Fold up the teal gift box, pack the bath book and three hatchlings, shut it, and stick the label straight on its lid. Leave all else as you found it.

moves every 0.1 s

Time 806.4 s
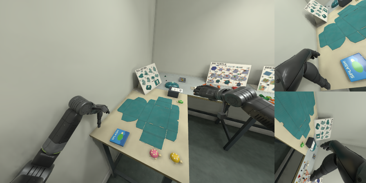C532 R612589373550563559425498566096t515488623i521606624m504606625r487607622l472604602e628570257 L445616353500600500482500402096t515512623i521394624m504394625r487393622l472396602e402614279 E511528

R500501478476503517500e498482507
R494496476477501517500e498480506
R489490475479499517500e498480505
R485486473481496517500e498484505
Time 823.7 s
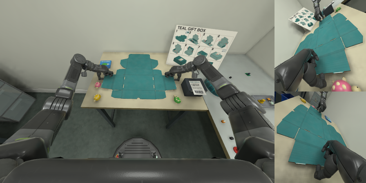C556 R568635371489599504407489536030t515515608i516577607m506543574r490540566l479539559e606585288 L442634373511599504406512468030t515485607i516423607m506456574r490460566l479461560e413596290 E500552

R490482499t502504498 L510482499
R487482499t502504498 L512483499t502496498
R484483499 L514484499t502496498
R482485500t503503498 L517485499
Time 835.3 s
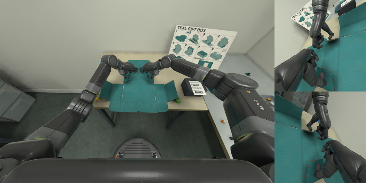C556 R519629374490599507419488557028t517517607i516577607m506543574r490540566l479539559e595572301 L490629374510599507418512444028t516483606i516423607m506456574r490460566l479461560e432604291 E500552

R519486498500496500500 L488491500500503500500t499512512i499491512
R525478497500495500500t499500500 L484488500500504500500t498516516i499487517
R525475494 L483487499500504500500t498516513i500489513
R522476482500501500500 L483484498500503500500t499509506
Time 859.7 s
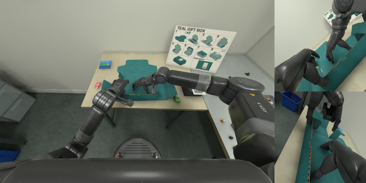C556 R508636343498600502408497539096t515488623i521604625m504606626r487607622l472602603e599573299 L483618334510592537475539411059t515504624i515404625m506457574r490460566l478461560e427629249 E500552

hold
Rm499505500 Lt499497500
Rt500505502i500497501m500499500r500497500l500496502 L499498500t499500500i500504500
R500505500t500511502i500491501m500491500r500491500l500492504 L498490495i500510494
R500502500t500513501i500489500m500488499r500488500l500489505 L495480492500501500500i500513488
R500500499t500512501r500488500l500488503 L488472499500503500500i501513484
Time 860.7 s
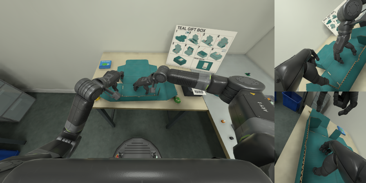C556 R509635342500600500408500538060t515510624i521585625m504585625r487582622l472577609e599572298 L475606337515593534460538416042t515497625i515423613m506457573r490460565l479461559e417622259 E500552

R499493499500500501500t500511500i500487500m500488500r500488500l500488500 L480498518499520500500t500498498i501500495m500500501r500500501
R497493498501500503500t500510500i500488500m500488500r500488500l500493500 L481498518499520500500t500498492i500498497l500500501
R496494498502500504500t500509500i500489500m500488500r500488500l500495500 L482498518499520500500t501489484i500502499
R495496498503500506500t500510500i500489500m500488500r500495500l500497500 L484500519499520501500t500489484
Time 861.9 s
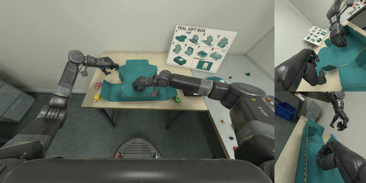C556 R501632341478597509410476537001t516541622i521556624m504558624r487561622l472563609e603578294 L461612367531593521409535476020t517478606i517428607m506457574r490460566l479461560e409601284 E500552

R494498499503500507500t499492503 L501513531508516503500
L501507519506510502500
Ri500502500
hold
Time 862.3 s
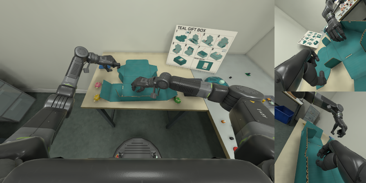C556 R499631341472595512412469537012t515534625i521560625m504561626r487561622l472563609e603580292 L461615376532592523406534494022t516479606i517427608m506457574r490460566l479461560e415595292 E500552

hold
hold
hold
hold
R499500499
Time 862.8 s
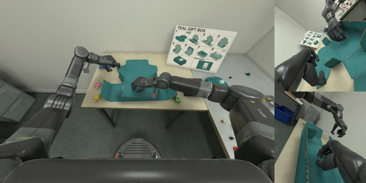C556 R500631341472595512412469537012t515533625i521561625m504561626r487561622l472563609e603580293 L461615376532592524406534493022t516479606i517427608m506457574r490460566l479461560e415595292 E500552

hold
hold
hold
R501505500 L508508500t500497500i500503500
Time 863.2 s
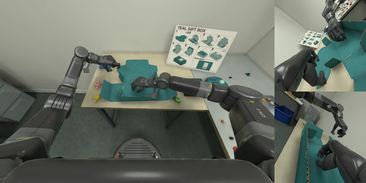C556 R499632341472595512412469537012t515533625i521561625m504561626r487561622l472563609e603580293 L462615376532592524406534493022t516479606i517427608m506457574r490460566l479461560e415595292 E500552

R501510500 L515517501t501495500i501505500
R501511500 L518522501i501505500
R501508499 L514520501500500500500i500504500
R500510499t500499500 L511519500i500503500
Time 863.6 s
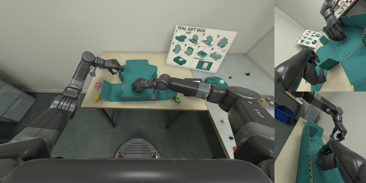C556 R500634342472595512412469537010t515535624i521561625m504561626r487561622l472563609e602581293 L468624377532592523406534493014t517474606i517433608m506457574r490460566l479461560e419598292 E500552

R500512499 L507517500t500498500
R499512499t499496501 L503511500t499501500
Rt499493502 Lt500496498i501505498m500500499r500500498l500500498
Rt499491502 Lt500493497i501508497m500500497r500500497l501500497
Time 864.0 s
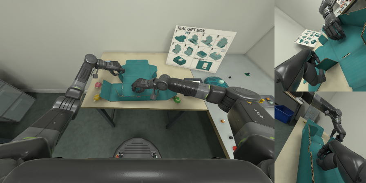C556 R500635343471595512412469537007t516539622i521561625m504561626r487561622l472563609e602582293 L469627377532592524406534493010t517471605i518437606m506457571r490460565l478461559e420599293 E500552

Rt499490503 Li501507497m500500497r500500497
Rt499489503 L500502500t500502502i499496502m500500503r500500502l500500502
Rt499488503 Li499493503m500499505r500500502l500500502
Rt498487504 Lt500504502m500499505r500500502
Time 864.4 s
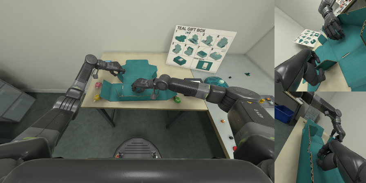C556 R499635343471595512412469537008t516538623i521561625m504561626r487561622l472563609e602582293 L469628377532592523406534493010t517471606i518435608m506456573r490460566l479461559e421599293 E500552

Rt498487504 Lt500498500i500504500
Rt498486504 Lt500495500m500500501
Rt498485503
Rt498484503 Lt500497500i500505500
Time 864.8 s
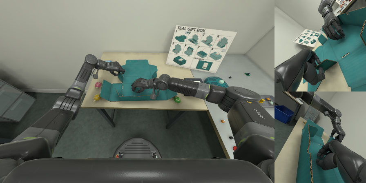C556 R499635343471595512412469537009t516537624i521561625m504561626r487561622l472563609e602582293 L469628377532592523406534493004t517467607i518440608m506456575r490460566l479461559e421599293 E500552

Rt498484503
Rt498483503 Lt500502500i500505500
Rt498483503 Lt500503500i500505500
Rt498482503 Lt500503500i500505500
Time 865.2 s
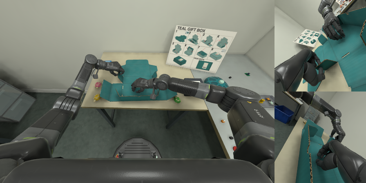C556 R499635343471595512412469536009t515536624i521561625m504561626r487561622l472563609e602582293 L469628377532592523406534493003t517469607i519446608m506456575r490460566l479461559e421599293 E500552

Rt498482503 Lt500498499i500502499m500500499
Rt498481503 Lt501490496i501506495m500500497r500499498l500500499
Lt500495500i500502500m499500500r500499500l500500501
Rt498480503 Lt500499500i500501501m500500501r500500501
Rt497480503 Lt501493496i501505497m500501499r500500499l500500499
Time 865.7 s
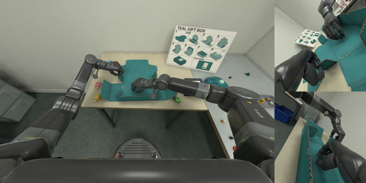C556 R499634343471595512412469536010t515535624i521561625m504561626r487561622l472563609e602582293 L469628377532592523406534493000t517465606i519449607m506456574r490460566l479461560e421599293 E500552

Lt502486491i503512491m500500497r500500497l501500497
Rt497479503 Lt502484490i503513490
Lt502483491i503515490m500500497r500500497l501499497
Rt497479502 Lt502482490m500500497r500500497
Lm500500497l500500498
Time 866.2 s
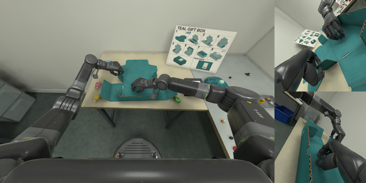C556 R499634343471595512412468536011t515535624i521561625m504561626r487561622l472563609e602582293 L469628377532592523406534493000t518464606i520450607m506455570r490459561l479460555e421599293 E500552

Rt497479502 Lm500500497r500500497l500500498
hold
Rt497478503 L500498498503499502500i503515488m500500497r500499497l500499498
L501495493508497503500
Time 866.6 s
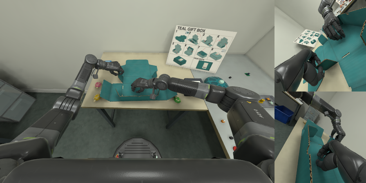C556 R499634343471595512412468536011t515534624i521561625m504561626r487561622l472563609e602582293 L469627377531592525406534493000t517464606i520450607m506455567r491459558l479460553e420600292 E500552

L503492487512496505500m500500497l500499498
L503490483515495506500m500500497r499499499
L504492479514496506500
L505493477511497506500
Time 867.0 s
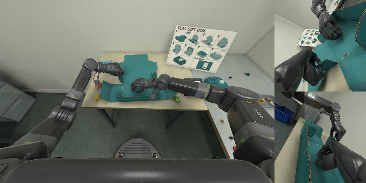C556 R499634343471595512412468537012t518534624i521561625m504561626r487561622l472563609e602582293 L470624372522587544404528493000t517463606i520450608m506455563r490458557l478459551e414607282 E500552

L506496476508498506500i504516487r500499499l500499500
Rt493480502 L507499476505499506500
L506503475502499506500
Rt492480502 L506506475500500506500
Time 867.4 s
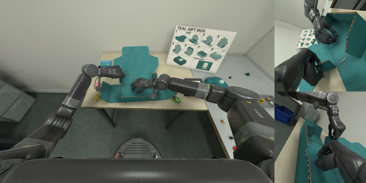C556 R499634343471595512412468537012t518533624i521561625m504561626r487561622l472563609e602582294 L472622364514584552402520493000t515463606i519450608m506455563r490457556l478458551e410610275 E500552

Rt491480502 L505510477498500506500
Rt491480502 L505513479498500506500
Rt491481502 L506516482496500505500
L506517486494498504500
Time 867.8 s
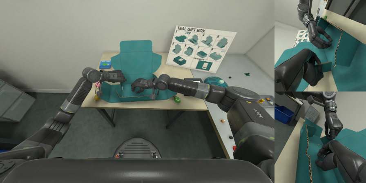C556 R499634343471595512412468537012t516534624i521561625m504561626r487561622l472563609e602582294 L474625356507585551401513492000t515463605i519449608m506455563r490457556l478458551e408612272 E500552

Rt491481502 L506518490491496503500
L506517494490494502500t506484491
L504515498492496502500
L503511501495498501500
